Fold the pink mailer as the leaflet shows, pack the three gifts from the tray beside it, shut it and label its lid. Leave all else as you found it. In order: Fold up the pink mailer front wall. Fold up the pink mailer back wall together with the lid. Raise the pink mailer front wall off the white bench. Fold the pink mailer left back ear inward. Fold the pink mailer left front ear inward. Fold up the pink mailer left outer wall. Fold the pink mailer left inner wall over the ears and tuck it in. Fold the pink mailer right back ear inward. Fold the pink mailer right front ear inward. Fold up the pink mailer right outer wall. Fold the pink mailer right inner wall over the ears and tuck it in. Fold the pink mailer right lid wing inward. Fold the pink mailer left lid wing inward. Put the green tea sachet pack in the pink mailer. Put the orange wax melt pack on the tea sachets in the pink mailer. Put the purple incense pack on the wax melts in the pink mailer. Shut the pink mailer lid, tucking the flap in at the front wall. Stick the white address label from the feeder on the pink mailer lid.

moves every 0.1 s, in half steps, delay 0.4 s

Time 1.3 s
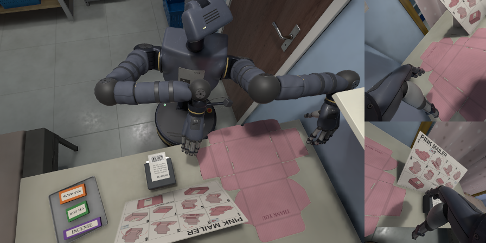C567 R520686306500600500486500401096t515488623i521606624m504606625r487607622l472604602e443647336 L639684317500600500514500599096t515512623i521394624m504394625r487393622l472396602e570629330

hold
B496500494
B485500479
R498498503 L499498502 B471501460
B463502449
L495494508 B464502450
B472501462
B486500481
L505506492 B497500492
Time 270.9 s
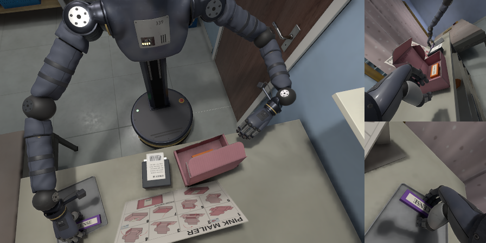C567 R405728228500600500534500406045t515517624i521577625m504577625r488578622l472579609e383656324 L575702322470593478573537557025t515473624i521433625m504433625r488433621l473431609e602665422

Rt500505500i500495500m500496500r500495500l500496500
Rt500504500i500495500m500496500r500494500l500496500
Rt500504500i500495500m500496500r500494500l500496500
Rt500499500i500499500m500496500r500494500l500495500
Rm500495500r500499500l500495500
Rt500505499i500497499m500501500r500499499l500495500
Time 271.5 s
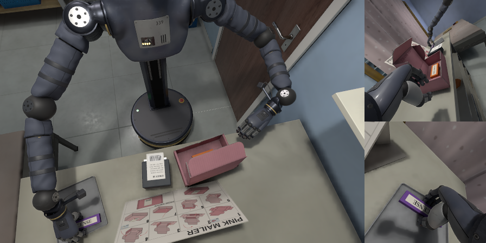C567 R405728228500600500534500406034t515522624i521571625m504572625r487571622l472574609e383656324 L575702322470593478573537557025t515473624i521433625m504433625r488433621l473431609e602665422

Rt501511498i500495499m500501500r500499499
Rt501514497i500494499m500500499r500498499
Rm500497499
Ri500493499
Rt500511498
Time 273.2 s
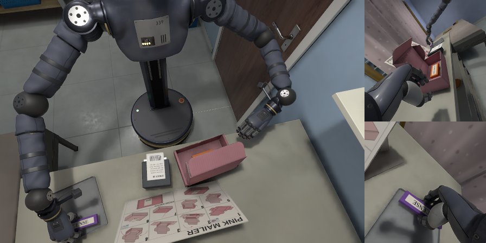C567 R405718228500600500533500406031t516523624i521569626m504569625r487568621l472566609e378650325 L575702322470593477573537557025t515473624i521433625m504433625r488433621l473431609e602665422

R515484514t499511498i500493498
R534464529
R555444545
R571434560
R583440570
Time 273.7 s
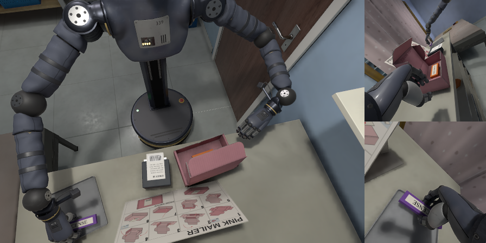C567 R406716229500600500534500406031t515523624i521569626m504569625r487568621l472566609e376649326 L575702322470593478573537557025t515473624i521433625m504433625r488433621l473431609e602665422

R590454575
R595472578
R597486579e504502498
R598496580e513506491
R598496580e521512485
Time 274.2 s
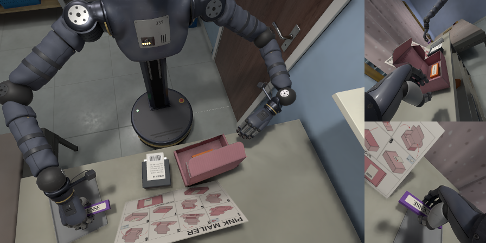C567 R425701245500600500533500406031t515523624i521569625m504569625r487568621l472566609e368643331 L575702322470593478573537557025t515473624i521433625m504433625r488433621l473431609e602665422

R600498581e529518481
R598498580e538522477
R598498580e548524474
R597498579e557526470
R597500579e567528470
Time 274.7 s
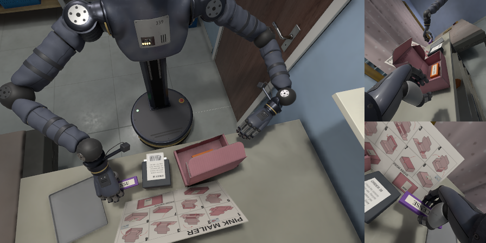C567 R454699269500600500533500406031t515523624i521569625m504569625r487568621l472566609e372646328 L575702322470593478573537557025t515473624i521433625m504433625r488433621l473431609e602665422

R598498580e579530470
R602500575e591530470
R606500568e603530473
R610502559e614526478
R614504552e618522486
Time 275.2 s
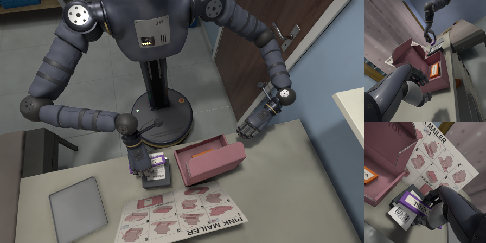C567 R481699290500600500533500406031t515523624i521569625m504569625r487568621l472566609e389653320 L575702322470593478573537557025t515473624i521433625m504433625r488433621l473431609e602665422

R617506547e623518494
R617508540e622514502
R608514513e608508510
R597524482e590500512
R581532452e571496512
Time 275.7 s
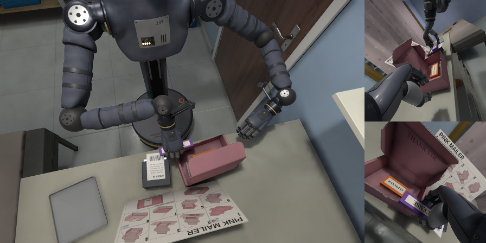C567 R511700305500600500533501406031t515523624i521569625m504569625r487568621l472566609e420660316 L575702322470593478573537557025t515473624i521433625m504433625r488433621l473431609e602665422

R564540437e556498512
R541552448499500497500e536508514
R521562468
R505556484
R499540494
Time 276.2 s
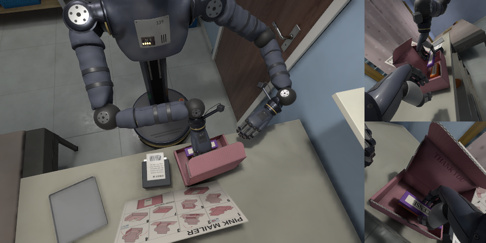C567 R533707298499600501533501406031t515523624i521569625m504569625r487568621l472566609e443660319 L575702322470593477573537557025t515473624i521433625m504433625r488433621l473431609e602665422

R497526498
R498516499t500509498i500495499m500499500r501499500
Rt500503500i500498500r500499500
R500500500t500499500i500501500m500501500r500501500l500501500
R498496499t500498500i500502500m500502500r500502500l500503500
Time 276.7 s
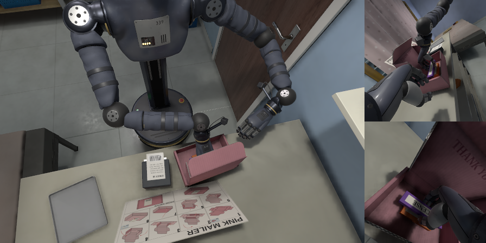C567 R536719294500600500534500406031t515523624i521569625m504569625r487568621l472566609e446664322 L575702322470593478573537557025t515473624i521433625m504433625r488433621l473431609e602665422

R498496499t500497500i500503500m500504500r500504500l500504500
R500496500t500496500i500504500m500505500r500504500l500505500
R500496500t500495500i500506500m500506500r500507500l500512500
Rt500497500r500506500
hold
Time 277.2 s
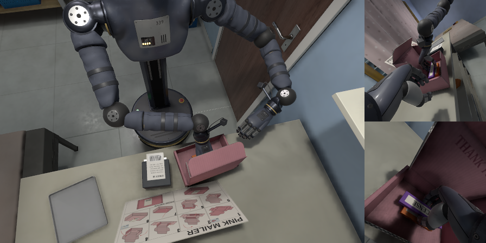C567 R536720294500600500533500406037t515520625i521572625m504572625r487571622l472570609e446665322 L575702322470593477573537557025t515473624i521433625m504433625r488433621l473431609e602665422

Rl501501500
hold
R499498502
R499482502
R497460505t500497500i500504500m500504500r500504500l500504500
R485442519t500488500i500512500m500512500r500512500l500511499e485478483
R470432535t500482500i500519500m500518500r500517500l500515497e472478480
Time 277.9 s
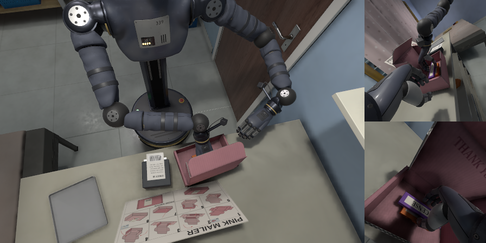C567 R536719294500600500533500406046t515516625i521577625m504577625r487578622l473580610e446665322 L575702322470593478573537557025t515473624i521433625m504433625r488433621l473431609e602665422

R454440553r500514500e461488482
R449448567499502502500t501498500i500501500m500502500r500502500l500501499
R472438565494500498500t501494500i500504500m500505500r500505500l500505498
R506422554491500496500t500490499i500507500m500510500r500508500l499509495
R532414539488500497500r500509500 L499502494497504505500
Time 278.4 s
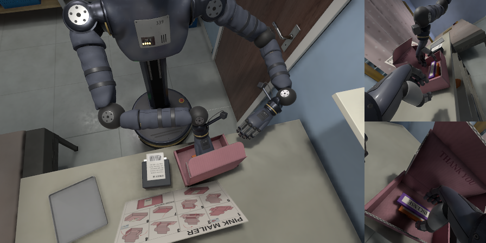C567 R530705301501600500533500406080t514500625i521595626m504594626r487595622l473595607e440661318 L575702322470593478573537557025t515473624i521433625m504433625r488433621l473431609e602665422

R548414533485500497500i500505499r500506500e562452497 L498508489494508510500
R553412529484500495500e566422490 L494512480489512517500
R550412523484500495500e562394488 L490514475486516522500
R546412503488500497500e547386490 L488516474487520525500
R541418481492500497500e530382493 L488518471487520525500
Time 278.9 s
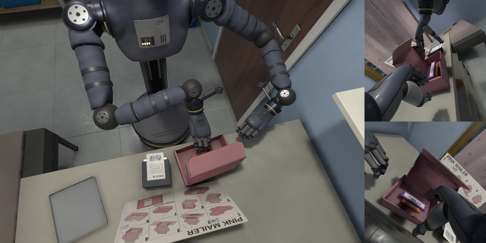C567 R530687313503600492533491406096t515490624i521602625m504604626r487603622l473599605e446654317 L575702321467592477574540554025t515473624i521433625m504433625r488433621l473431609e601667420

R536444447e510400495 L488518471487520525500
R532472421e500440496 L487520472487518525500
R530506417e503484499 L485524476488514518500
R531532430504500500500 L481530481494508510500
R532548447506498502500 L485530490498504503500
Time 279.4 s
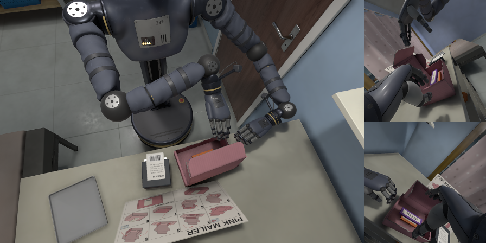C567 R544664311506598480532479408096t515489623i521604625m504604625r487605622l473600605e457626315 L571707314442577473569563534025t515473624i521433625m504433625r488433621l473431609e592676404

R529550462506498502500 L492528497
R522544474506500502500 L497526501
R515532484 L498522499500500500500
R506518490502500501500 L498516499m500501500
L499518502
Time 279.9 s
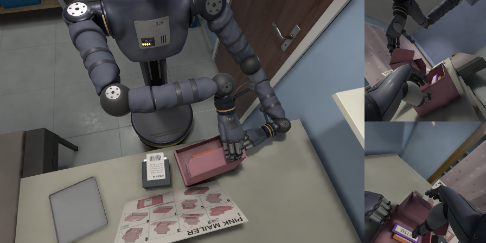C567 R552670295505599484533483407096t515489623i521604625m504604625r487605622l473600605e461627317 L567713309433570474565572525025t515473624i521433625m504433625r488433621l473431609e586680394

Li500502500m500505500
Li500504500m500507500
Lm501508499
L496514500i500505499m501509499
Li500506499m501510498
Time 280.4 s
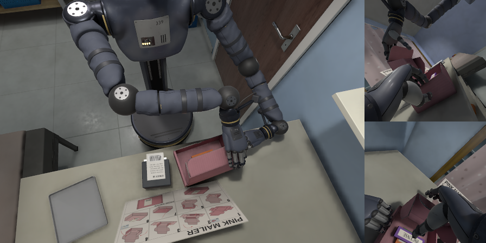C567 R555675292504599487533486407096t515489623i521604625m504604625r487605622l473600605e463630318 L567716309433569473564573524029t515473624i521430626m504428626r488433621l473431609e585680392

Lm500511498
R502500497 L497516501i499506499m500511498
Lm500512497
Li499506498
R502502497 Lm501512497
Lm501513497
hold
R501504498 Li500505499m501513497
R498506503 Lm501513497
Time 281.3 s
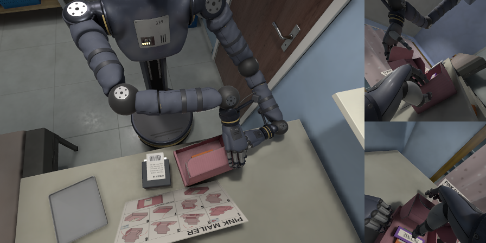C567 R555675292504599486533486407096t515489623i521604625m504604625r487605622l473600605e463630318 L567715309432568472564573524026t515473624i521433626m503430626r488433621l473431609e585680392

R490510515503500499500
R484514532 Lm500514496
R481516547504498500500t500508501i500492501m500492500r500493500l500495502e484502492 Li500505499
R480520556505500503500i500498501m500489500r500489500
R482524557509500504500i500502500m500495500 Li501504499m501514495
R483532556516500505500t500504500m500503500r500501500
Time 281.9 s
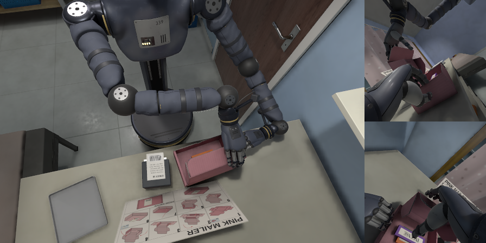C567 R553676295505599487533486406096t515489623i521605625m504605625r487605622l473600605e461631317 L567715309432568472564573524025t515473624i521434625m504431626r488433621l473431609e585680392

R484538551521500509500t500503501i499496501m500499500r501500500l499504499 Lm501515495
R485546545527500510500t500511501i499491502m500495500 Lm500511496
R490546534525500509500t500505501i500494501m500496500r501500500 Lm500511497
R493538522522500507500t500503500m500497500r500499500 Li500504500
R498522511514500504500t500501500i500498500m500498500r499500500l500499501
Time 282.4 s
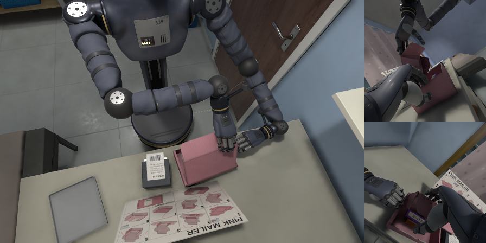C567 R547682310502600496533495406089t515499625i521604625m504601625r487599622l473591608e459635317 L567715309432568472564573524024t515473624i521434625m505434625r488433621l473431609e585680391

Ri500497500l500499500
R501504498t500503500i500497501m500497501r500499500 Li500504499
R501504498502498501500t500504500i500496501l500502499 Lm500511496
Rt500505500m500496500
Rt500505500i500496500r500499500
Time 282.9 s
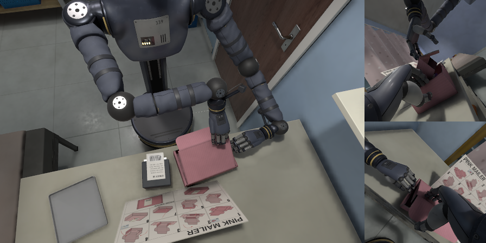C567 R545691318496599513533513406076t515505626i521597626m504596625r487597622l472595607e459640318 L567715309432568472564573524024t515473624i521433626m504433625r488433621l473431609e585680391

R500502500496502500500t500506500i500495500m501495500l499503499 Lm500510497
R500506504484502495500t500489499i500500499m501499500r500498500e497494498 Li500503499
R498510511472500492500i500501498
R497512512466500490500m500501500e498518503
R498512511469500489500e497534508
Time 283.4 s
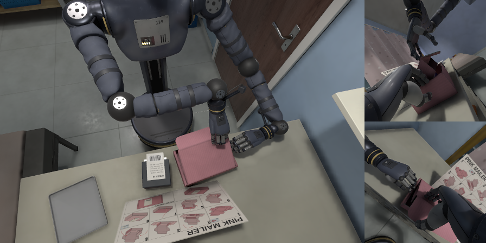C567 R545691318496599513533513407066t515512626i521593627m504593625r488596622l473592608e459640318 L567715309432568472564573524024t515473624i521433626m504434625r488433621l473431609e585680391

R501514503477500492500e497534508
R502514497483500494500e497528508 Li499504499
R503516492483500494500e495534508
R504518486480500494500i500500501e495538511
R504522486475500491500e496544514 Lm500509497
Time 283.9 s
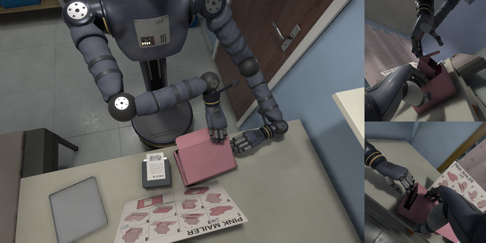C567 R544693320505599485533484407079t515500625i521594624m504594625r488594622l472595607e459645319 L567715309432568472564573524024t515473624i521433625m504434625r488433621l473431609e585680391

R506524487472500492500i500499501e496544517
R505524484475500491500m499499500e495544518
R509522479481500493500e492538516
R509522475e492530512 Li501504499
R508520472t500502500m500499500r500496500l500497501e495522508 Lm501509497
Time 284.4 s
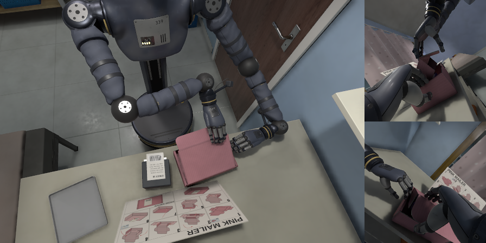C567 R545698317512593465531463413079t515500625i521594625m504594625r488594622l472595607e458655322 L567715309432568472564573524024t515473624i520433625m503433625r488433621l473431609e585680392

R510518470508500503500t500508501i500497500m501498500r500494500l500496502e494516506
R510518470513500506500t501512501i500495500m501497500r500499500e494514506
R508520469519500507500e496514507
R508524469523502508500t501511501i500494501e497510505
R506530473527502510500t501508501i500494501 Lm501508498
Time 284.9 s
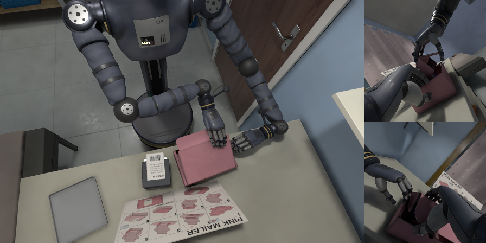C567 R547701312516589457530454416083t515497624i521595625m503595625r488593622l472593608e456662325 L567715309432568472564573524024t515473624i521433625m504433625r488433621l473431609e585680391

R503536476528502511500t501507501r500498501 Li500503500
R502540482531502511500e502492497 Lm501508499
R500536486530502510500t500511502i499489503r500497501e503490495
R500526488522502507500i499488503m500487502r500498501
R500518488r500498500
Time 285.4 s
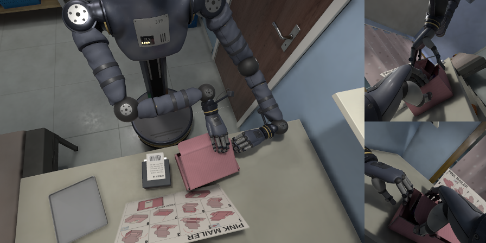C567 R549703308510595470533468411090t515496623i521601624m504601624r488598621l473589609e457663326 L567715309433568472564573524024t515473624i521433625m504434625r488433621l473431609e584680391

Rm500488501 Lm501508498
Rt501515502i500491501m500490501r500499500
Rt501515502r500498500 Li500504499
Rt501516502i500493501
Rt501516502m500493500r500498500
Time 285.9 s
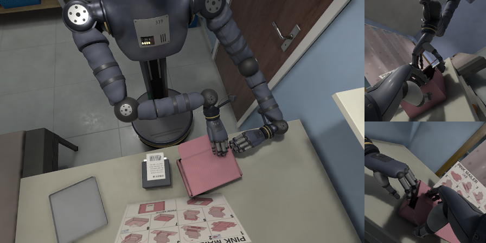C567 R549707308507598480534479408088t514494623i521596626m504599625r488598621l473589609e457662325 L567715309433568472564573524025t515473624i521433626m504433626r488433621l473431609e585680391

Rt501517502i500494501r500498500 Lm501508497
Rt502517501i500494500m500494500r500497500
Rt502516501i500494500
Rt502510501i500497500r500498500
Rt502505501i500501500m500498500r500498500 Li500504499m501508498
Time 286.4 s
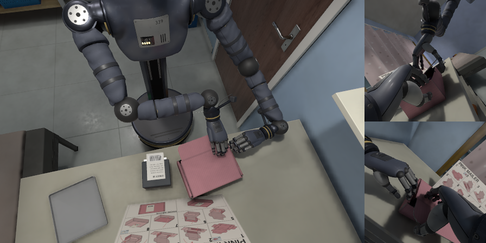C567 R548707308507598482533480408080t514498624i521592626m504595625r488595621l473589609e457662326 L567715309433568472564573524025t515473624i521433626m504433626r488433621l473431609e585680391

Rt501502501i500502500m500499500
R502506494t501501501i500503500
R499504497t501501500m500501500r500499500 L498520503
R498498503503500502500t502502500 L498524503
R496490507507500504500t502500500i500502499m500502500r500502500l500504498 L498526503
R498480506511500505500t501498500i500503499m500503500r500505500l500507497 L496528502
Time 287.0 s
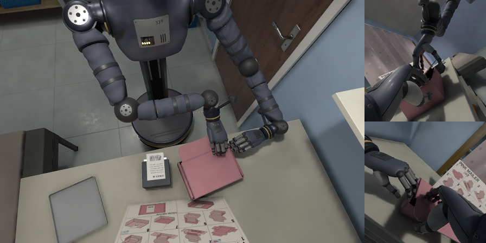C567 R548708308507598482533481408076t513500625i521591626m504592625r488591621l473589609e457662326 L567715309433568472564573524025t515473624i521433625m504433625r488433621l473431609e585680391

R503472499516498505500t500497500i500503500r500506500e503474488 Li500506498
R505464492520496506500m500501500l499506498e507458481 Li500507498
R507462485522496510500r500501500l499505498e511446479 Lm500511498
R508462484525498509500e516442482 Li500508498
R508462484527500510500e519440486 L498528503m500511498
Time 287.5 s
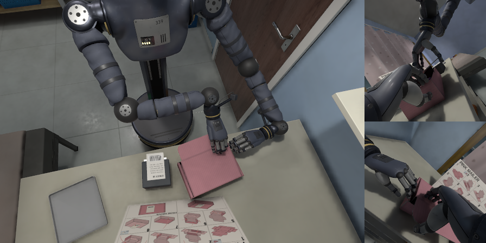C567 R548702310503599491535490407083t515498624i521596625m504596625r488596621l473593608e457660324 L567716309432568472563574524027t515473624i521431625m505431625r488433621l473431609e584680391

R506468487525500509500e518448490
R506478490519500507500e512464496 Li499509498
R504488491511500505500e508480498 Lm500512497
R503496495506500502500 Li500510498m500513497
Li500510498
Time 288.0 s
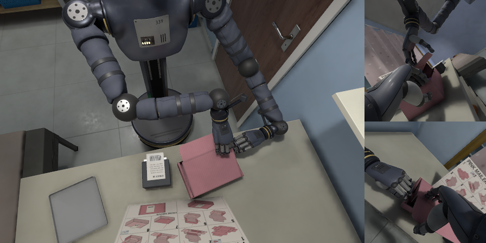C567 R549693308495599511536512407084t515497624i521596626m504597625r488597621l473595607e461645320 L567716309432567471563574523027t515473624i521431625m504431625r488433621l473431609e584680390

Li500511498
Lm500513497
hold
L496528502i500511498m500513497
R503506495 Lm501514497
Li500511497
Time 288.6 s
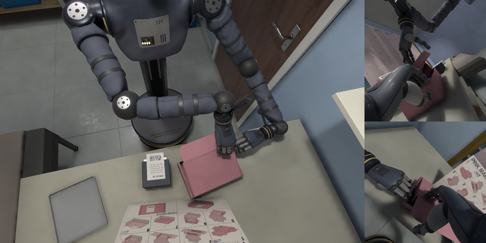C567 R549691308494598516536517408084t515497624i521596626m504597625r488597621l473595607e462643320 L567716309432567472563574523026t515473624i521432626m504432625r488433621l473431609e584680391

Rm500499501
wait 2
R503516488505500503500e504492500
R506528480507498504500e509484501 Lm500513496
R506532480
R504530483500500500500
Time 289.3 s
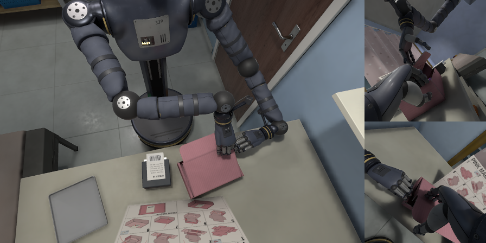C567 R549692308494598517536518408084t515497624i521596626m504596626r488597621l473595607e462643320 L567715309432567471563574523025t515473624i521433626m504433626r488433621l473431609e584680391

R501532491489500495500m499500499
R499530497478500490500 Lm501512496
R498530503472500489500e481528497 Li500510497
R500530504470500488500m500501500e483530501
R500532504470500488500e487538506
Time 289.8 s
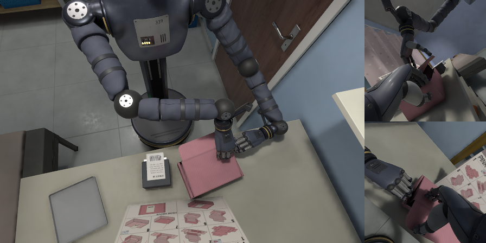C567 R549698305493599515537517408083t515497624i521596626m504595626r488597621l473595607e462643320 L567715309432567471563574523024t515473624i521433626m504433625r488433621l473431609e584680391

R500532504468500487500e486546510
R500532504468500487500e487554516
R502532501468500487500t501501500e491554521
R503532495469500489500e492552523
R505528489472500489500e494550525 Lm500511497
